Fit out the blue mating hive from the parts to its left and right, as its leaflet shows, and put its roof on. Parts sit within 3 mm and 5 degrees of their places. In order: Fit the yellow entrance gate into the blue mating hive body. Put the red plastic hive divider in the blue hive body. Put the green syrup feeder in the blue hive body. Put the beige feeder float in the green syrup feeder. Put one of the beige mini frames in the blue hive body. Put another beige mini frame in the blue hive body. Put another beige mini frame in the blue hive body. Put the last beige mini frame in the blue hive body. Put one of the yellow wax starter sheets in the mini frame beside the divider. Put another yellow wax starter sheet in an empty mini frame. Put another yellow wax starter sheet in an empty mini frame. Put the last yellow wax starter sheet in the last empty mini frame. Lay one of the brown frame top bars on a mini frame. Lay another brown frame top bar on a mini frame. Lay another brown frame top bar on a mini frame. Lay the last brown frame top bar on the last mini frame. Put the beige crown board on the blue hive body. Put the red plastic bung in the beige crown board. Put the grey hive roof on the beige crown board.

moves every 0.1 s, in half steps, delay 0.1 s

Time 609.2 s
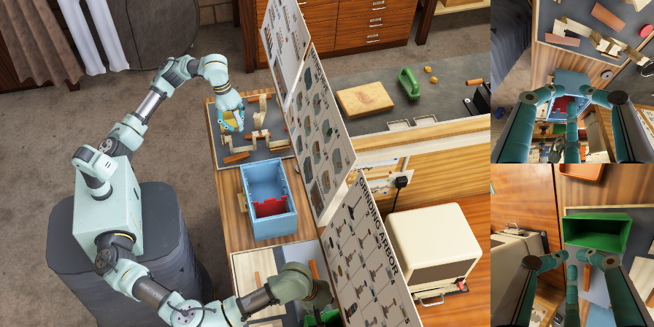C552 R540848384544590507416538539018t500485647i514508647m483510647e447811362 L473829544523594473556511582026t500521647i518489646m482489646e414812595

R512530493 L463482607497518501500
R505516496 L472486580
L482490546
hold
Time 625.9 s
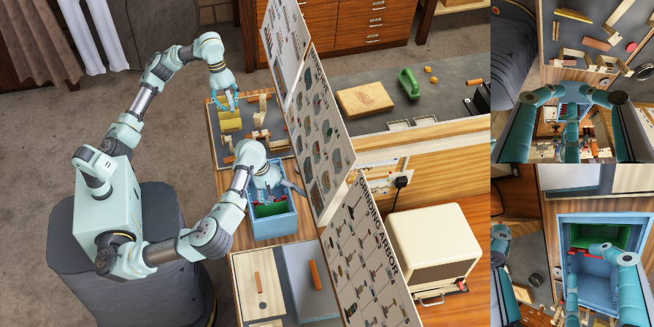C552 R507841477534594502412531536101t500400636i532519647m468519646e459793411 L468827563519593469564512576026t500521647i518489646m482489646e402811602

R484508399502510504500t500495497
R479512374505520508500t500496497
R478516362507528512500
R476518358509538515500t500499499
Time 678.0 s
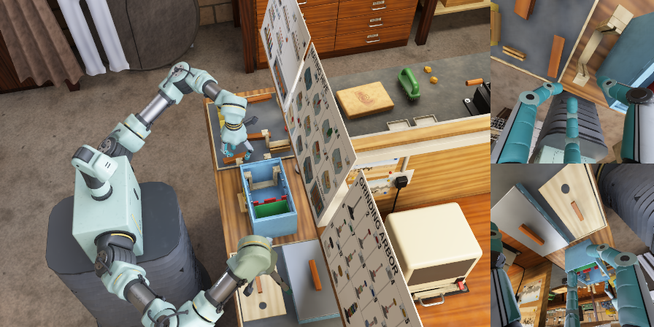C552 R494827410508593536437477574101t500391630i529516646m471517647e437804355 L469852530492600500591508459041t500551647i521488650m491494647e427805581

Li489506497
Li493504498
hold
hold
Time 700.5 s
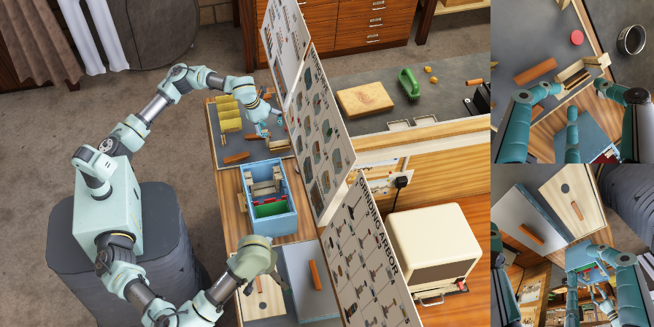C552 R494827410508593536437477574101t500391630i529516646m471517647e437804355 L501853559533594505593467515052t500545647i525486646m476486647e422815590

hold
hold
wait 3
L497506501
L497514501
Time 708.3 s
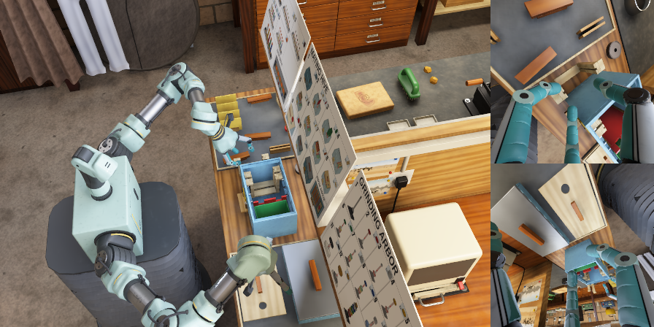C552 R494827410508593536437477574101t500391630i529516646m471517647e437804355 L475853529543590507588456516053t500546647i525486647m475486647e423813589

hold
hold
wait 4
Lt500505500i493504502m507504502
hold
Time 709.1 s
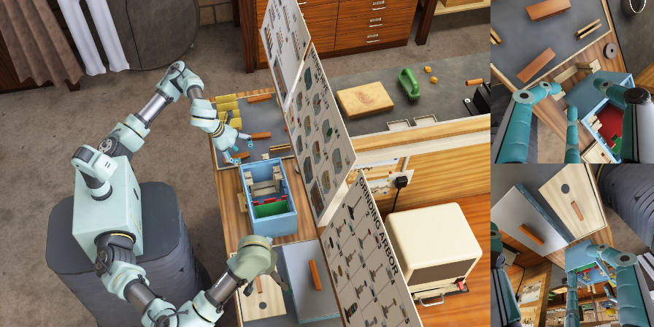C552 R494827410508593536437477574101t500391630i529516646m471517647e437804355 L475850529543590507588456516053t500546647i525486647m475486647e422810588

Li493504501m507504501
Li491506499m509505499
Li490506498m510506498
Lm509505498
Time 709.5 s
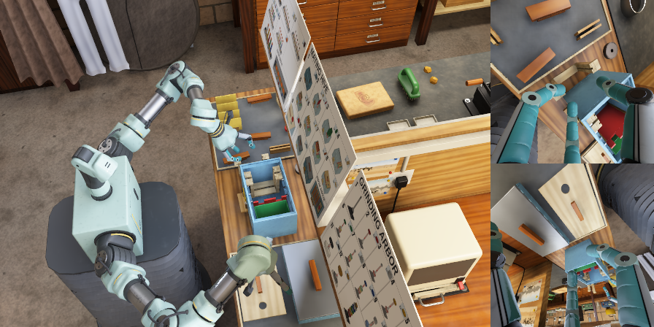C552 R494827410508593536437477574101t500391630i529516646m471517647e437804355 L475850529543590507588456516044t500550647i517490649m482490648e422810588

hold
hold
hold
L502498504499500504500
L508502503498500511500
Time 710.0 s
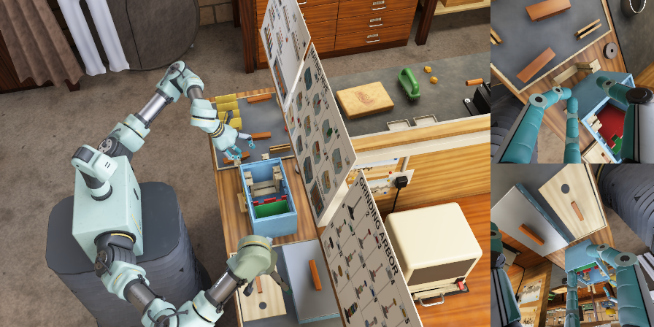C552 R494827410508593536437477574101t500391630i529516646m471517647e437804355 L475850529543590507588456516032t500550647i509495647m491495647e422810588

L514504504497502522500
L515506503494502532500
L517506504494502539500
L517506504493502543500
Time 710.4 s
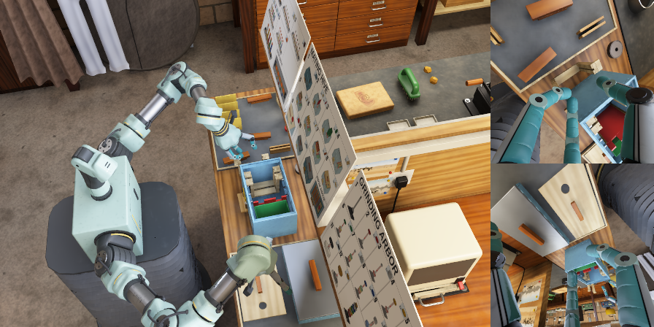C552 R494827410508593536437477574101t500391630i529516646m471517647e437804355 L476851529535593506592464515031t500550647i509495647m491495647e424810587

L515506503492502545500
L512506503492502545500
L511510502492500545500
L509512504493500541500
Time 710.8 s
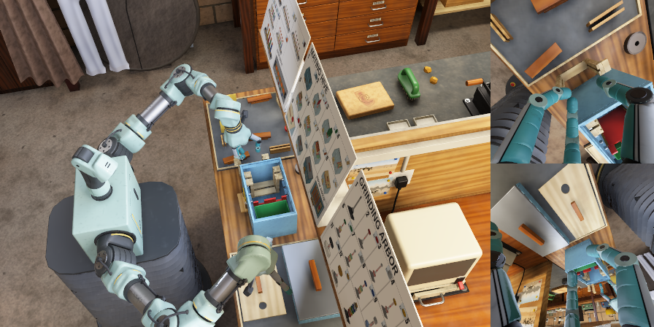C552 R494827410508593536437477574101t500391630i529516646m471517647e437804355 L478853529513599502598487516031t500550647i509495647m491495647e428809582

L506514502494500534500
L503514502495502526500
hold
hold
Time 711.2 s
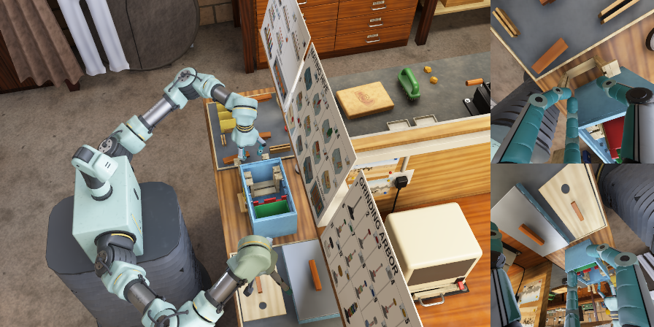C552 R494827410508593536437477574101t500391630i529516646m471517647e437804355 L479855529492600499599508515031t500550647i509495647m491495647e432809576

hold
hold
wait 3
L494504501
L489512502
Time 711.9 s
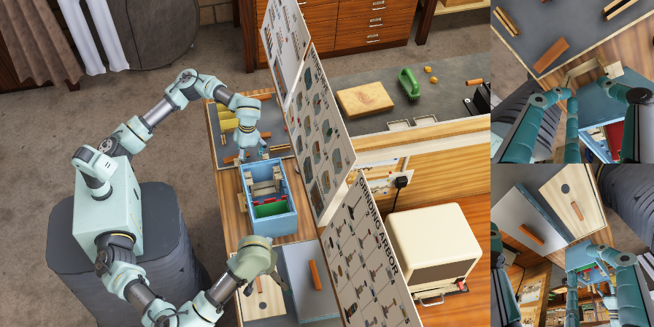C552 R494827410508593536437477574101t500391630i529516646m471517647e437804355 L480856529489599498598511515031t500550647i509495647m491495647e433809576

L489520502
L492522502
L493524500
L494522501
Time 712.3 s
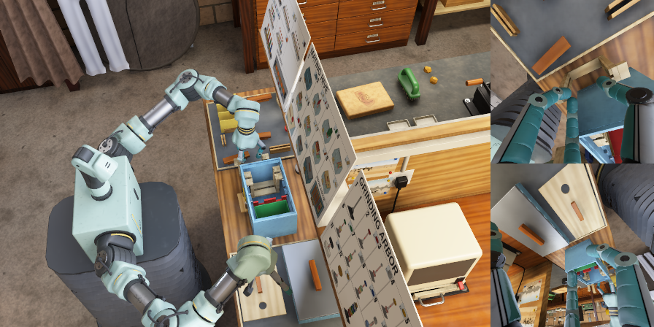C552 R494827410508593536437477574101t500391630i529516646m471517647e437804355 L478859529490599498598511515031t500550647i509495647m491495647e433811577

hold
hold
L497500501
hold
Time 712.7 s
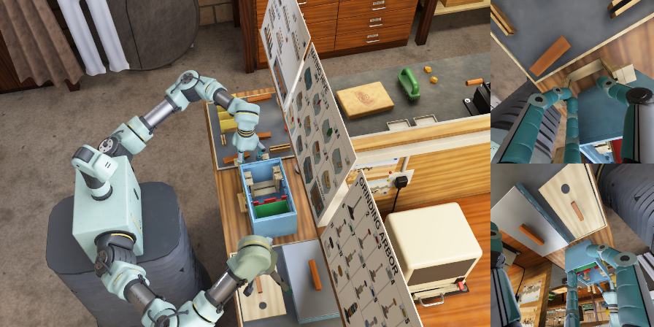C552 R494827410508593536437477574101t500391630i529516646m471517647e437804355 L478861529490599498598511515031t500550647i509495647m491495647e433813578

hold
Lt500515500
hold
hold
Lt500511499i499499500
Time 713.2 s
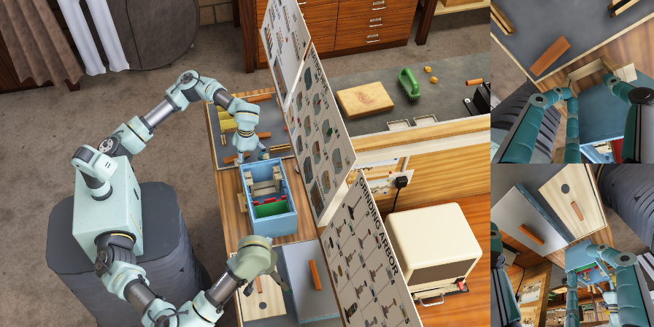C552 R494827410508593536437477574101t500391630i529516646m471517647e437804355 L478861529490599498598511515037t500560647i509496647m491496646e433813578

Lt500517497i499497500m501497501
Lt500520495i499495500m501496501
Lt500523493i499492501m501492502
Lt500524492i500487502m500488503
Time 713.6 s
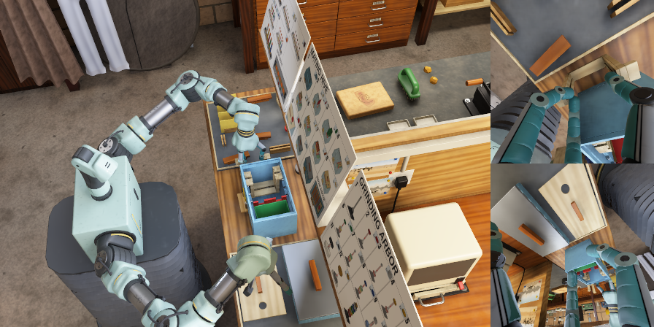C552 R494827410508593536437477574101t500391630i529516646m471517647e437804355 L478861529489599498598511515037t500564647i508500645m492500645e433813578

Li502484504m498484504
hold
hold
L498484503
L499462502
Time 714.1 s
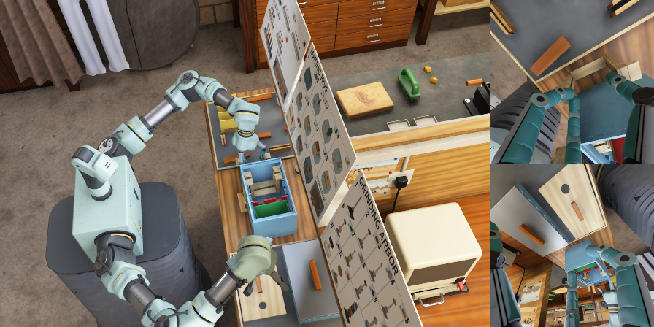C552 R494827410508593536437477574101t500391630i529516646m471517647e437804355 L478861529489599498598511515036t500564646i507499645m493500645e433813577

L500426500
L501392498
L503366495
L505352489500498500500
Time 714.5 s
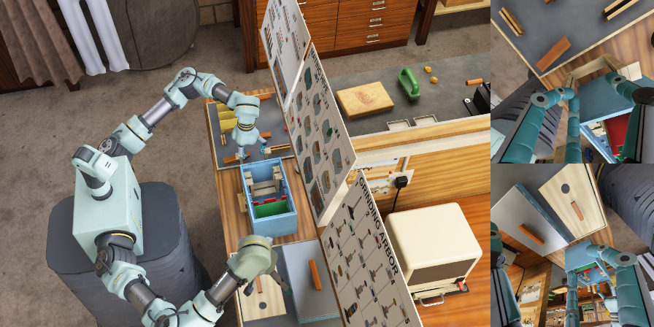C552 R494827410508593536437477574101t500391630i529516646m471517647e437804355 L479851529489599498598511515036t500564646i507499645m493499645e432807576

L509354479
L512364467500496500500
L516392446
L519420427501496498500
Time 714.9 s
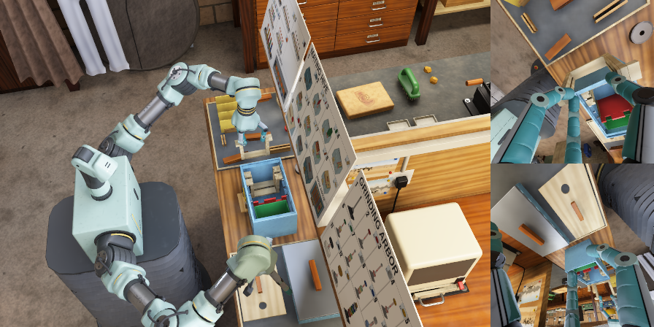C552 R494827410508593536437477574101t500391630i529516646m471517647e437804355 L480829526489599498598511516036t500564646i507499645m493499645e430792566

L526452398
L532478378501496498500
L534500367
L532518370
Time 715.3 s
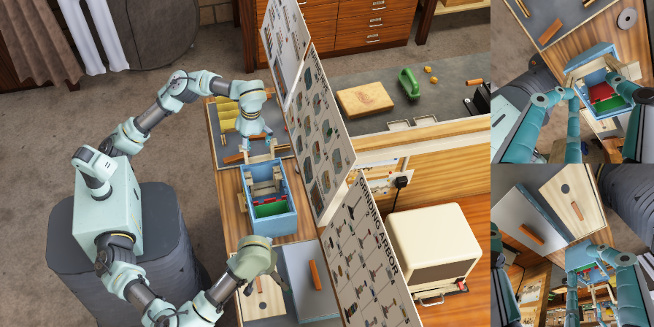C552 R494827410508593536437477574101t500391630i529516646m471517647e437804355 L485821511490599498598510518036t500564646i507499645m493499645e433785549

L524526397498498499500e539534406
L516528427
L506520461
L501512484
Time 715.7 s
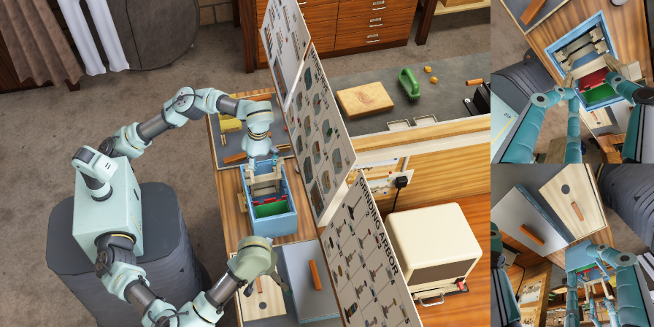C552 R494827410508593536437477574101t500391630i529516646m471517647e437804355 L489825494490599498598510519036t500564646i507499645m493499646e438788533

hold
hold
L496498499
hold
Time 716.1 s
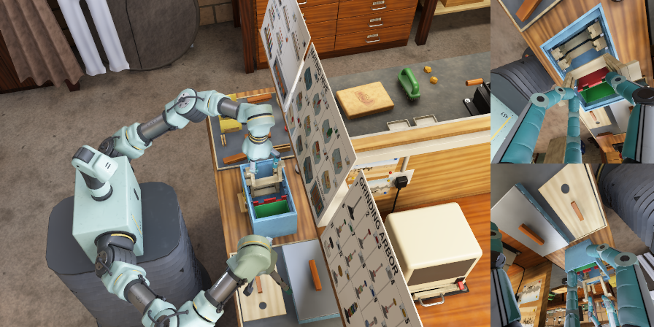C552 R494827410508593536437477574101t500391630i529516646m471517647e437804355 L490826493490599498598510519036t500564646i507499645m493499646e439790532

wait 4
L495498504
hold
hold
hold
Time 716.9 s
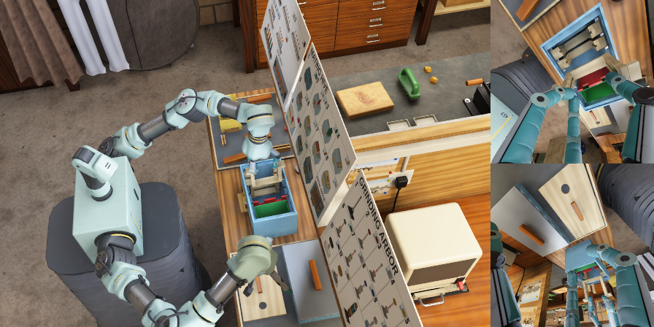C552 R494827410508593536437477574101t500391630i529516646m471517647e437804355 L489826493490599498598510519036t500564646i507499645m493499646e439790532

hold
L496508502498500503500
L498522503497498505500
L498546503
L498568503
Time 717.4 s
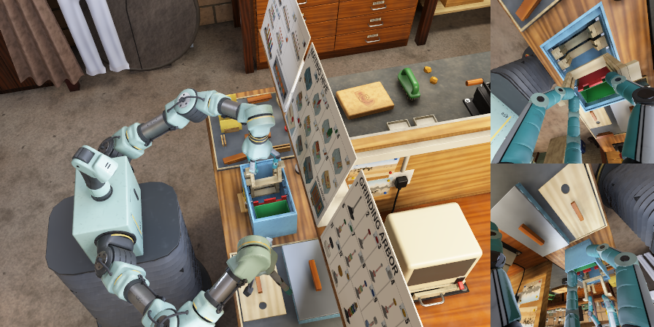C552 R494827410508593536437477574101t500391630i529516646m471517647e437804355 L489827493489599497598511519036t500564646i507499645m493499646e440791532

L496584502
L496590502
L496580499
L496564499
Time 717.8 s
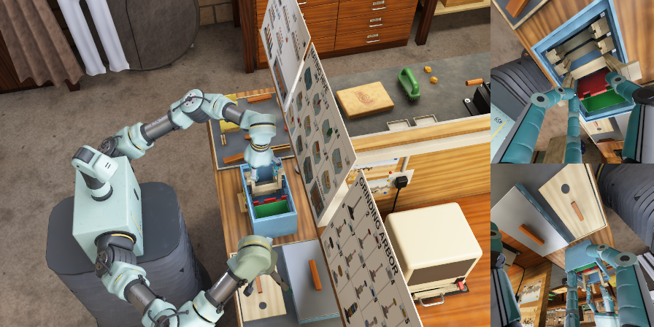C552 R494827410508593536437477574101t500391630i529516646m471517647e437804355 L490839493488599496597513519036t500564646i507499645m493499646e443798538

L496540499
hold
L496508502
hold
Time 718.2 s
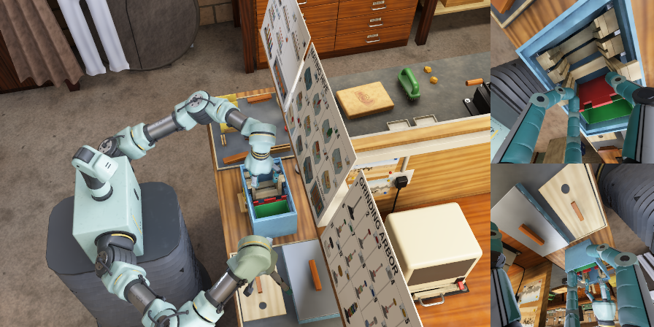C552 R494827410508593536437477574101t500391630i529516646m471517647e437804355 L489847493488599496597513519036t500564646i507499645m493499646e445804542

hold
hold
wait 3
L496498502497500498500
L498498503493500496500
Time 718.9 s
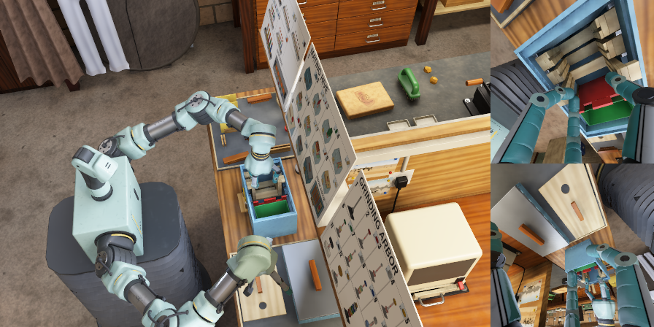C552 R494827410508593536437477574101t500391630i529516646m471517647e437804355 L489848493488599496597513519036t500564646i507499645m493499646e445804542

L498500503490502493500
L498502503487502491500
L498502503487502491500
L496502502485500493500
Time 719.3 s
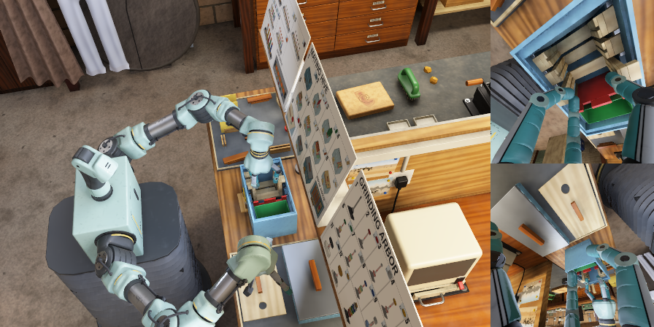C552 R494827410508593536437477574101t500391630i529516646m471517647e437804355 L490848493491599491598511518036t500564646i507499645m493499646e445805545

L496504502
L496506502
L494508501
L494506501
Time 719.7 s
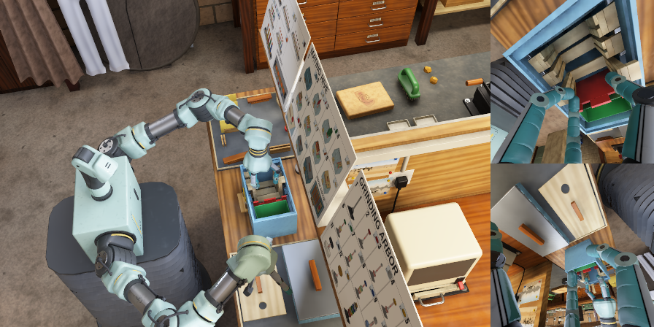C552 R494827410508593536437477574101t500391630i529516646m471517647e437804355 L490849493493599486598509518036t500564646i507499645m493499646e445808549

L493506500
L494506501
L496510502499500502500
L498512503499500504500
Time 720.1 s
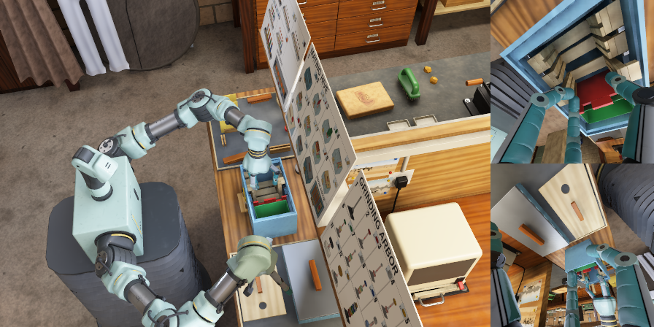C552 R494827410508593536437477574101t500391630i529516646m471517647e437804355 L489850493493599486598509518036t500564646i507499645m493499646e446810550

L499514502498500506500
L499512502498500506500
L499508502
hold
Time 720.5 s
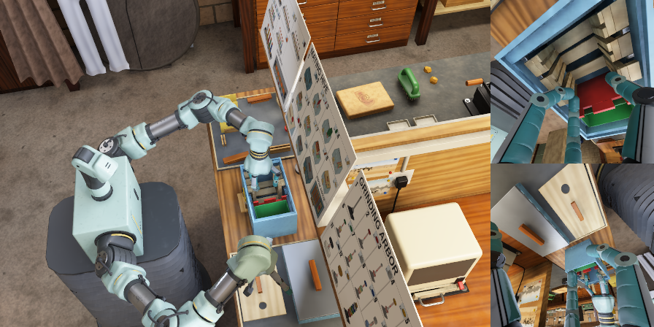C552 R494827410508593536437477574101t500391630i529516646m471517647e437804355 L489853493490598486598512518036t500564646i507499645m493499646e446811550

L497500505
L496498507
L496498507
hold
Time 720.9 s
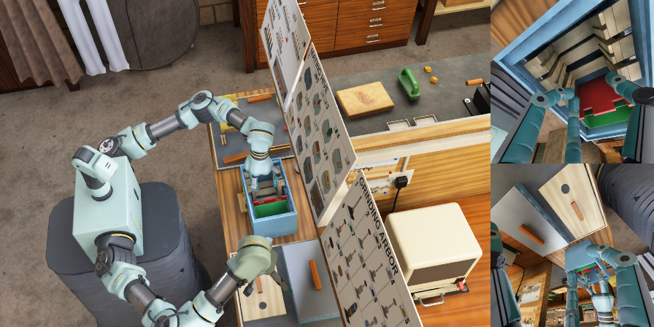C552 R494827410508593536437477574101t500391630i529516646m471517647e437804355 L489853493490598485598513518036t500564646i507499645m493499646e446812550

L498500503
L498502503502500501500
L497504501506500502500
L497504501512500503500
L497502498517500504500
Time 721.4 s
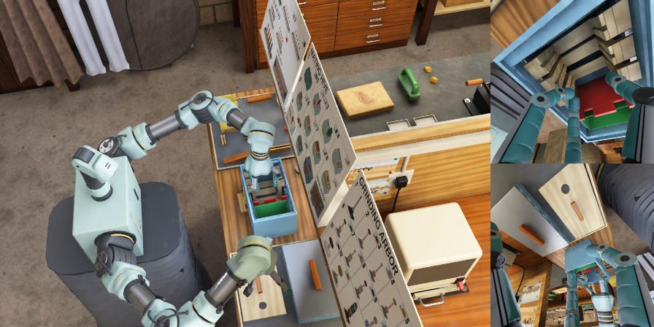C552 R494827410508593536437477574101t500391630i529516646m471517647e437804355 L489854493489599487598513518036t500564646i507499645m493499646e446812550

L498502496518500502500
L497500498513500502500
hold
hold
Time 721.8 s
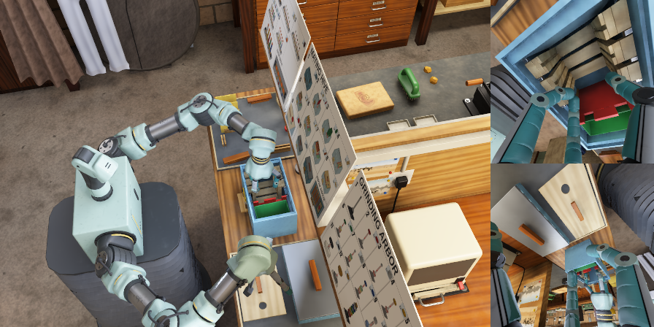C552 R494827410508593536437477574101t500391630i529516646m471517647e437804355 L489854493488599495597513519036t500564646i507499645m493499646e447809545

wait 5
L497498501
L498500499
hold
hold
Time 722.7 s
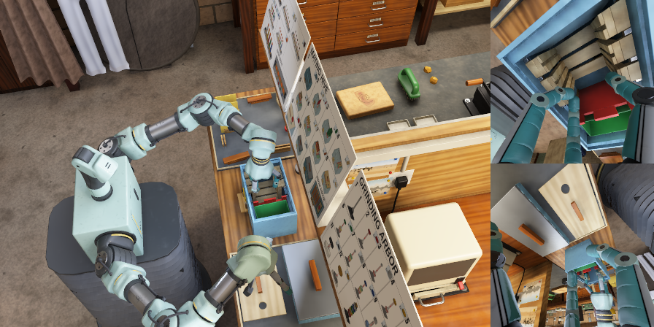C552 R494827410508593536437477574101t500391630i529516646m471517647e437804355 L489854493488599496597513519036t500564646i507499645m493499646e447808544

hold
Lt500487500i502499500m498499500
Lt500478500i504498500m496498500
Li505498500m495498500
Li505499500m495499500
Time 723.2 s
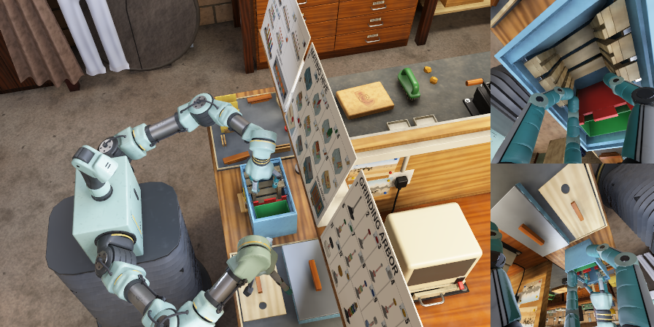C552 R494827410508593536437477574101t500391630i529516646m471517647e437804355 L490855493488599496597513519032t500556646i508498645m492498646e447809544

Li502499500m498499500
Li499500501m501500501
Li496500501m503500501
Li493501500m507501500
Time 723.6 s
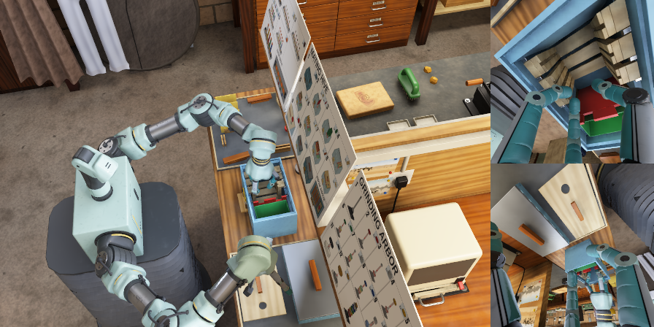C552 R494827410508593536437477574101t500391630i529516646m471517647e437804355 L490855493488599496597513519027t500542646i511498645m489498646e447809544

Li492501500m508501500
Lm508501500
Li500499500m501499500
Li501497500m499497500
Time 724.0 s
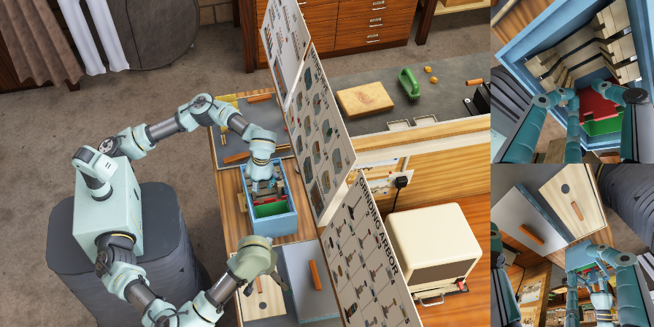C552 R494827410508593536437477574101t500391630i529516646m471517647e437804355 L490855493488599496597513519021t500542646i506499646m494499647e447809544

Li502497500m498497499
L496498502m498497500
L496498502i502495501m498495500
L501498503i503493502m497493501
L505496503i504491502m496491501
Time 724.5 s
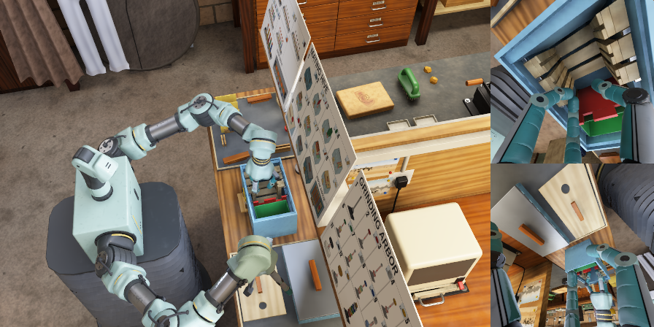C552 R494827410508593536437477574101t500391630i529516646m471517647e437804355 L490855493488599496597513519023t500542646i508497646m492497646e447809544

L503490502i505490503m496490502
L497480501i506491504
L486462500i505494503m498495503
L475446498
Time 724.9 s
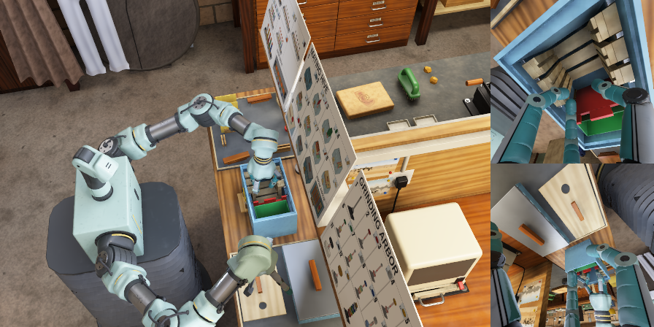C552 R494827410508593536437477574101t500391630i529516646m471517647e437804355 L491854493488599496597513519031t500542646i511492648m488491647e447808543

L471442498
L475448498i496506498m503507498
L484466499
Lm503506498
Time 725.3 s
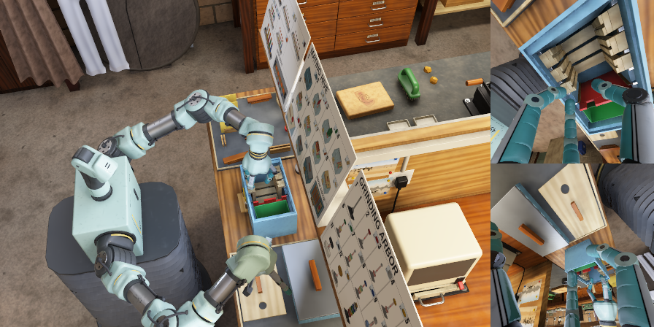C552 R494827410508593536437477574101t500391630i529516646m471517647e437804355 L488846492488599496597513519032t500542646i512490649m489491648e445803543

hold
hold
hold
hold
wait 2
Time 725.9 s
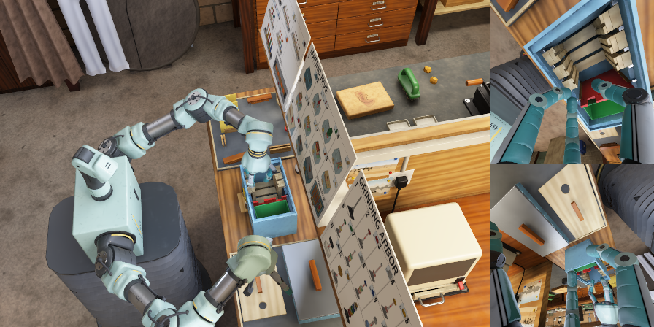C552 R494827410508593536437477574101t500391630i529516646m471517647e437804355 L487844492488599496597513519026t500542646i509495647m491495647e444801542

Lt500486500i507496499m493496499
hold
Li507496499m493496499
Lt500496500i508495499m491495500
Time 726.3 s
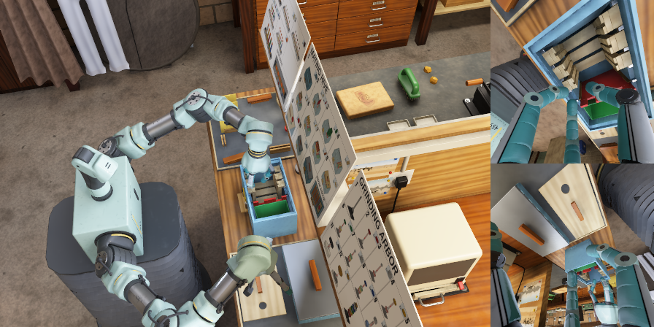C552 R494827410508593536437477574101t500391630i529516646m471517647e437804355 L487844492488599496597513519025t500530646i514492646m487492646e444801542

Li509495500m490494501
Li510494501
Li511493501
Li512493501
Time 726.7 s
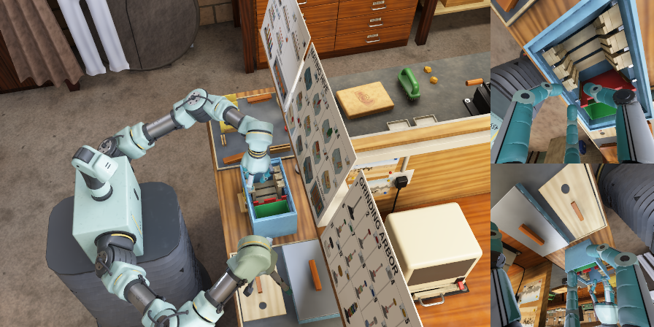C552 R494827410508593536437477574101t500391630i529516646m471517647e437804355 L487844492488599496597513519039t500528646i523486646m477487646e444801542

Li512493500
Li511494500
Li507496500
hold
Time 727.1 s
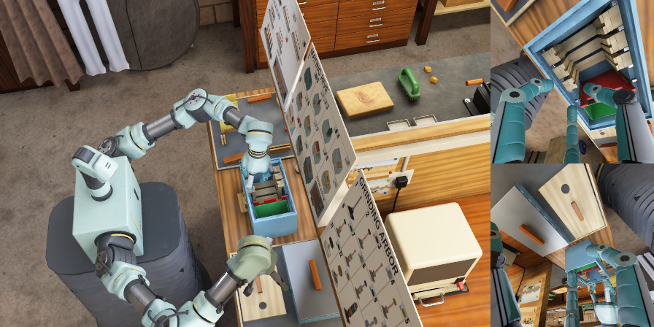C552 R494827410508593536437477574101t500391630i529516646m471517647e437804355 L487844492488599496597513519050t500529646i536479647m476486646e444801542

hold
L497492519
L497486538
L495474573
L494466604e476486559
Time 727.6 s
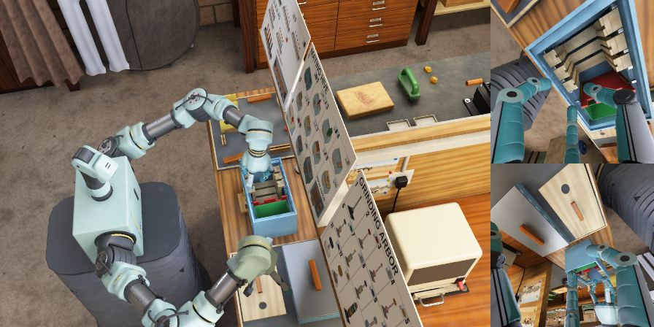C552 R494827410508593536437477574101t500391630i529516646m471517647e437804355 L487844494488599496597513519051t500529646i539478647m476486646e444801544

L493460629
L493458643
L493460650
L495464654
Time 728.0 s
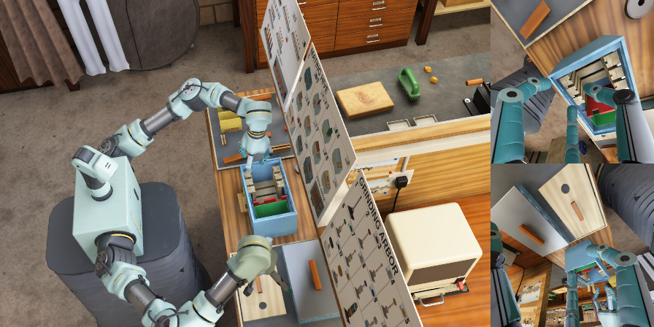C552 R494827410508593536437477574101t500391630i529516646m471517647e437804355 L487839511488599496597513519052t500529646i539478647m476486646e439798554

L497470651500498500500
L501476646499494497500
L501482627501484491500
L504488608500472486500
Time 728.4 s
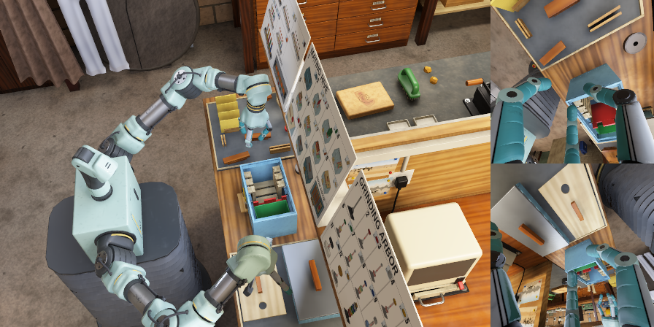C552 R494827410508593536437477574101t500391630i529516646m471517647e437805355 L487834534488599495597513519052t500529646i539477647m476486646e432794564

L503492588501462479500
L505496577499458476500
L504498567499454476500
L505500563497454475500
